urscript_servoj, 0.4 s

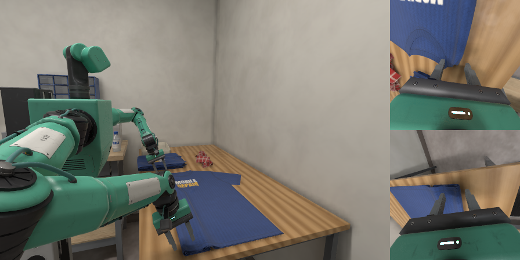R joints 75 84 -104 138 -132 63 -25, 405 -358 45, 34 0 -94, -94 0 -34, 50. L joints 90 66 -122 141 42 -68 -3, 402 274 45, 35 0 -94, -94 0 -35, 50. Torso joints 623. Base. Camera 293 -864 477, 28 95 -15, 96 -28 1
servoj([1.3024, 1.4600, -1.8069, 2.4035, -2.3049, 1.0943, -0.4339]) # right
rq_move(140) # right
servoj([1.5724, 1.1603, -2.1300, 2.4657, 0.7404, -1.1939, -0.0494]) # left
rq_move(139) # left
set_torso([0.623])
set_base([0.000, 0.000, 0.0000])

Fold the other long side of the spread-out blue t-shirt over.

servoj([1.4145, 1.3998, -1.6928, 2.3238, -1.9957, 1.2416, -0.5713]) # right
servoj([1.7442, 1.1265, -2.0721, 2.3777, 1.1012, -1.2129, -0.2193]) # left
set_torso([0.620])
set_base([0.000, 0.000, -0.0003])
